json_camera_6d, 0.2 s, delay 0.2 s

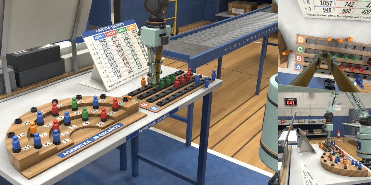R 71 -69 1633, -1 92 39, 64 -29 71, 20. Base. Camera 1487, 0 -92 -39
{"arm": {"position": [0.071, -0.069, 1.633], "rotation": [-0.765, -0.255, 0.591, 0.644, -0.293, 0.707], "gripper": 0.020}, "base": [0.000, 0.000, 0.000]}

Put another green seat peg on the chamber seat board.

{"arm": {"position": [0.023, -0.086, 1.574], "rotation": [-0.765, -0.249, 0.594, 0.644, -0.294, 0.706], "gripper": 0.011}, "base": [0.000, 0.000, 0.000]}
